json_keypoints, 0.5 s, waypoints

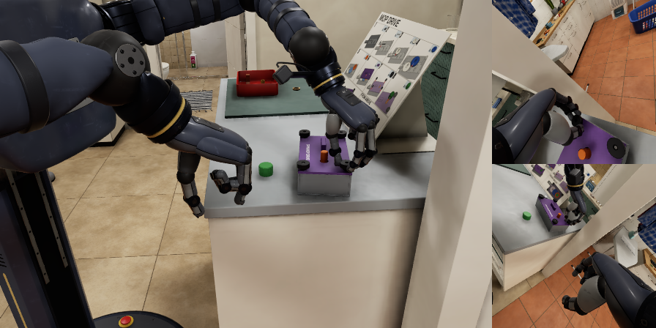R 451 -107 1006, 0 0 -100, 69 72 0, 27, tips 15 17 124, 15 75 125, 6 43 74, -10 41 66, -21 39 59. L 583 168 951, 0 0 -100, -92 38 0, 14, tips 17 -30 124, 25 -60 125, 6 -59 125, -10 -40 58, -21 -40 53. Base. Camera 656 -509 1286, -34 83 -45, 93 36 -4
{"right": {"points": [451.1, -106.9, 1125.8, 435.2, -123.8, 1005.7, 467.6, -90.1, 1005.8], "thumb": [15.3, 17.5, 124.4], "index": [15.2, 75.4, 125.2], "middle": [6.5, 43.1, 73.7], "ring": [-9.8, 40.6, 65.6], "little": [-21.5, 39.3, 59.5]}, "left": {"points": [583.4, 167.7, 1071.2, 567.2, 174.8, 951.3, 598.9, 161.5, 951.1], "thumb": [17.0, -30.4, 124.2], "index": [24.6, -60.3, 125.4], "middle": [5.9, -59.3, 124.8], "ring": [-9.5, -40.5, 58.2], "little": [-21.2, -39.9, 53.0]}, "base": [0.0, 0.0, 0.000]}

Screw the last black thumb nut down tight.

{"right": {"points": [451.2, -106.6, 1125.9, 435.3, -123.5, 1005.9, 467.6, -89.9, 1005.9], "thumb": [15.2, 17.6, 124.4], "index": [15.2, 75.2, 125.2], "middle": [6.5, 43.4, 73.5], "little": [-21.1, 38.5, 58.9]}, "left": {"points": [586.5, 169.9, 1071.2, 581.1, 179.2, 951.3, 591.0, 161.7, 951.2], "thumb": [15.0, -49.3, 118.3], "index": [22.1, -49.0, 121.6], "middle": [5.7, -50.8, 121.1], "ring": [-10.5, -42.0, 56.2], "little": [-21.0, -40.5, 52.1]}, "base": [-0.1, -0.1, 0.001]}
